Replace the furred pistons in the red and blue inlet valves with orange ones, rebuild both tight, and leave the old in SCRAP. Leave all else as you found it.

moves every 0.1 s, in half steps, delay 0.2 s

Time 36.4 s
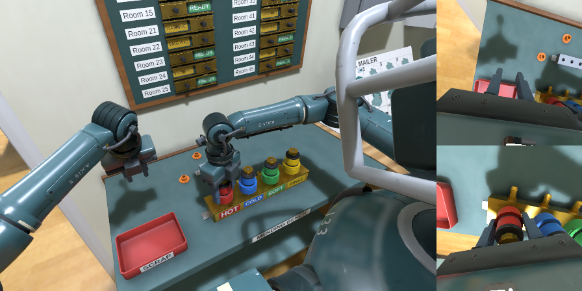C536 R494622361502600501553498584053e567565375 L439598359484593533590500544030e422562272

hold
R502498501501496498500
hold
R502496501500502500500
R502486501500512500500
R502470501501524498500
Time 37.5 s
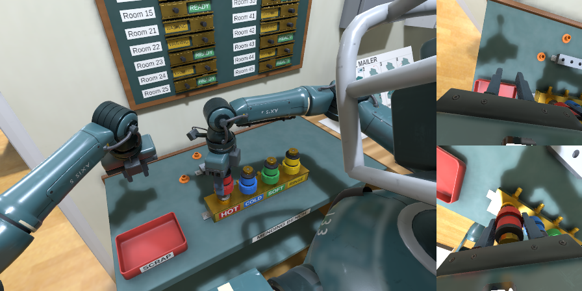C536 R495611361500600500534500594053e569560375 L440598359484593533590500544030e422562272

R563454571500530500500 L570506505
R573468580500530500500 L590508507
R575480584500530500500 L600512507
R577490586500530500500 L603514506e522480562
R575498584501528498500 L600514507e527480566
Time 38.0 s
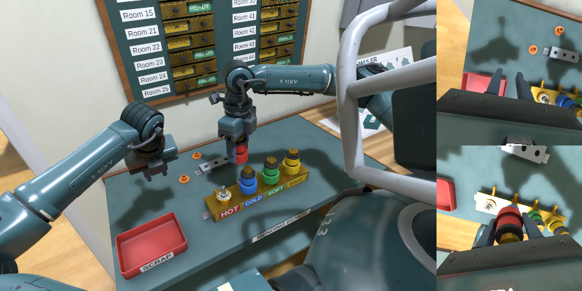C536 R508597376500600500558500581053e582554378 L454600360483593533590500544030e423560279

R573506580501518498500 L602514508e532480569
R565514570 L600518507e537484572
R546518549 L591520505
R525518527 L578524503
R509510511 L552524502
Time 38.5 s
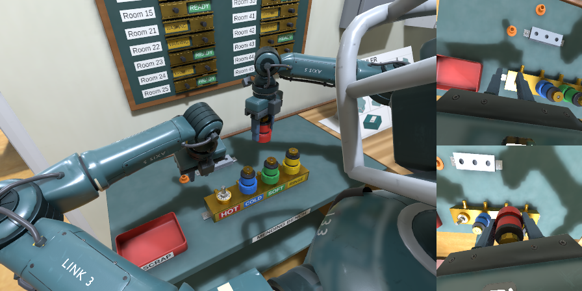C536 R527597397500600500573500569053e600556381 L481604362483593533590500544030e431555297

R502502504 L529520501
L512510501
hold
hold
L500500500
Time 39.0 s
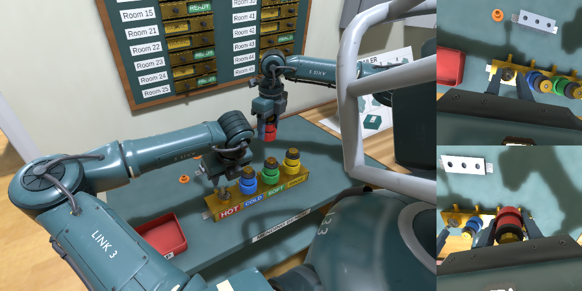C536 R530600401501600500573500569053e602557382 L493609362483593533590500544030e437555307

L500502500
L501510498
L500522497
L500542497
L500554497
L501548498
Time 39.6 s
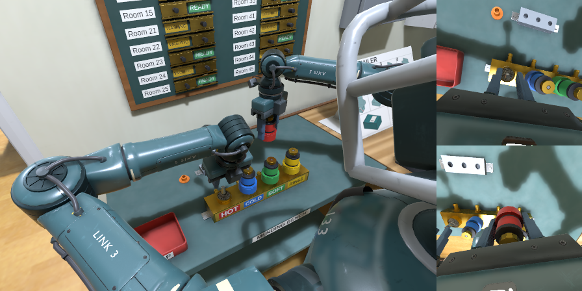C536 R530600401501600500573500569053e602557382 L494612362484593533590500544030e437557307

L501532498
L501514498
L500504500
hold
L500500500500500500470
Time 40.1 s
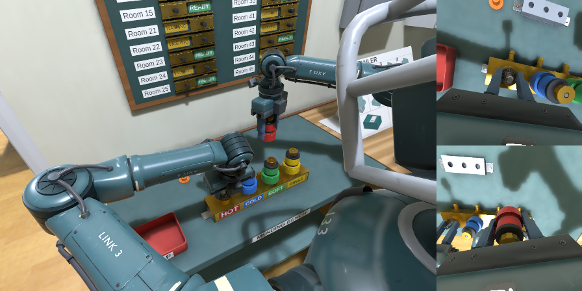C536 R530600401501600500573500569053e602557382 L494621362484593533590500544030e437562308

hold
hold
hold
hold
hold
hold
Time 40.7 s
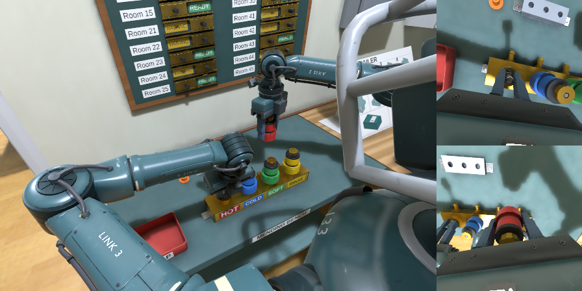C536 R530600401501600500573500569053e602557382 L494621362484593533590500544018e437562308

hold
L500488500
L500476500
L500454500
L497442498
L484448491e491470474
L465468480
L440488463500498500500
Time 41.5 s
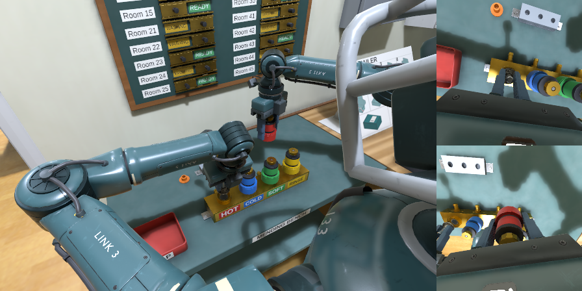C536 R530600401501600500573500569053e602557382 L494613362484593533590500544018e437558307

L420500451
L410508444
L408514443
L406518442500498500500
L406520442
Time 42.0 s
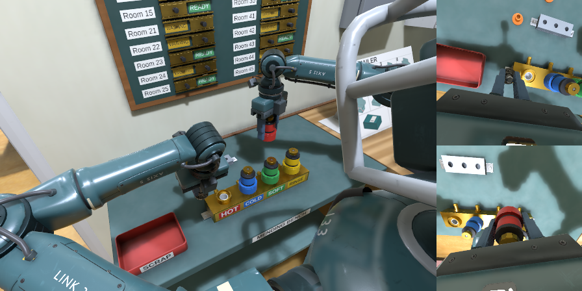C536 R530600401501600500573500569053e602557382 L477609352484593534589500545018e426559288

L405522443
L409524446
L415528448499498502500
L426528453
L447526468
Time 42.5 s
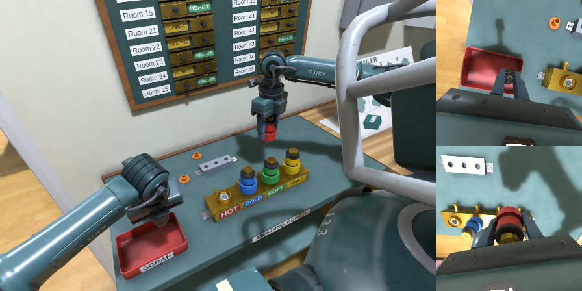C536 R530600401501600500573500569053e602557382 L452615337484593534589499545018e420570256

L471522482
L487512494
L497504498
hold
hold
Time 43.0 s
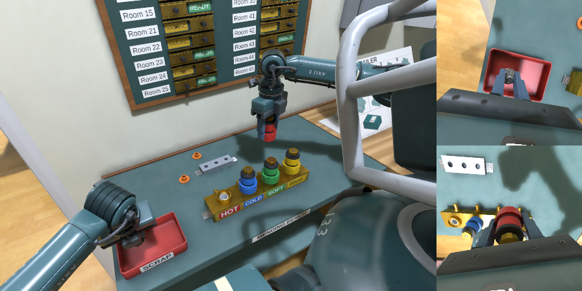C536 R530600401501600500573500569053e602557382 L440621330483593533589500546018e422574242

L502512501
L502528501
L501544498
L501552498
L501544498
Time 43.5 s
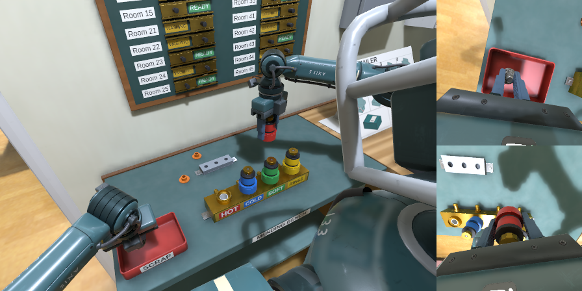C536 R530600401501600500573500569053e602557382 L440625330483593533589500546018e422575242

L500530500
L500514500
hold
hold
L500500500500500500500
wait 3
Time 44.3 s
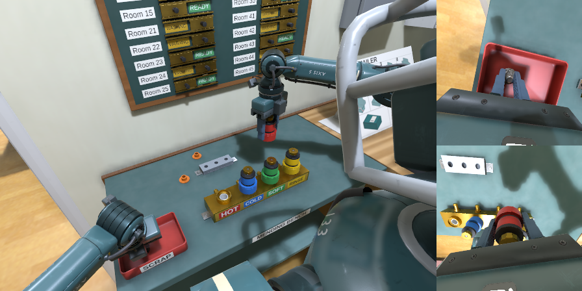C536 R530600401501600500573500569053e602557382 L440632330482593534589500546018e422576242

L500500500500500500510
L500500500500500500507
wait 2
L500498500
L501494498
L501490498
L501486498
